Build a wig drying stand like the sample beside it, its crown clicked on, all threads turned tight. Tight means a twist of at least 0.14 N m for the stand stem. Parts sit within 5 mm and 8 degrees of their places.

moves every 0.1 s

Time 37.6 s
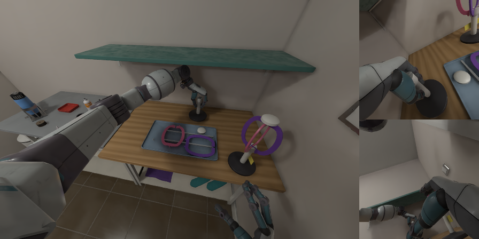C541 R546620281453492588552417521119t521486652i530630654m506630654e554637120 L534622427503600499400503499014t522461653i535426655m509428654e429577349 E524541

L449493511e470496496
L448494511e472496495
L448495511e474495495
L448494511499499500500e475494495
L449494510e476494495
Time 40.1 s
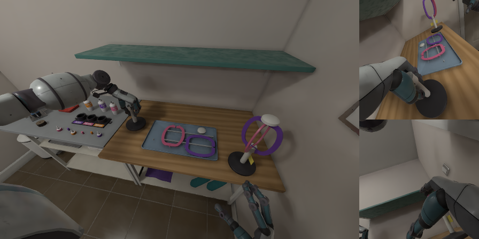C541 R546620281453492588552417521119t521486652i530630654m506630654e554637120 L426622401502600499401502490014t522461653i534425655m509428654e348556303 E524541

L494495467
L497499481
L499504493
L500506499
L500505500
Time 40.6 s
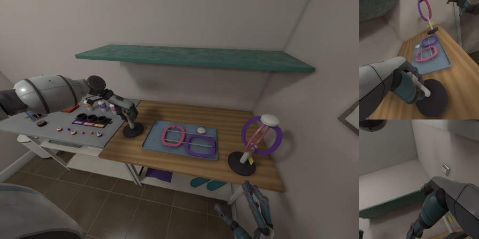C541 R546621281453492588552417521119t521486652i530630654m506630654e554637120 L424625392503600498401503490014t522461653i534425655m509428654e344550298 E524541

L500500500
L500496499
hold
hold
L500500500501500500500t502479493i497514495m499508496
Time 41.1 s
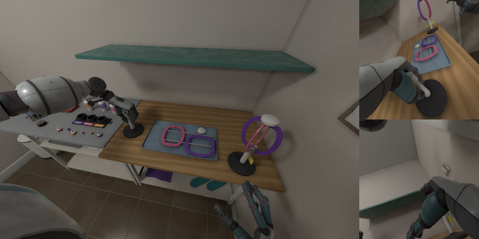C541 R546621281453492588552417521119t521486652i530630654m506630654e554637120 L424627392503600498401503490014t522461653i534425655m509428654e344551298 E524541

L500500499501500501500t501493499i499505499m500503499
L500499499501499502500t500501500i500499500m500499500
hold
L500500500501499501500t500501500m500499500
L500500499501497501500i500500499m500499500
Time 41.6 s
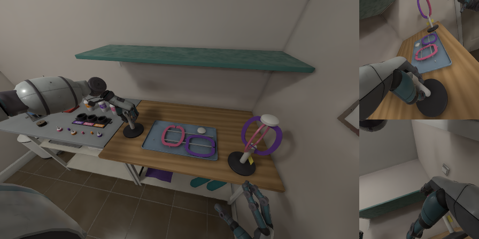C541 R546621282453492588552417521119t521486652i530630654m506630654e553637120 L424627393501600500401501488018t522463654i535423655m509426654e344550298 E524541

L500500499500491501500t500502500i500498500m500497500
L500500499500484501500t500505499i499493499m500491499
L500500500500476500500t499506499i499491499m500488499
L499499499501470500500t499504500i499494500m500492500
L499499499501467500500i500498501m500497501
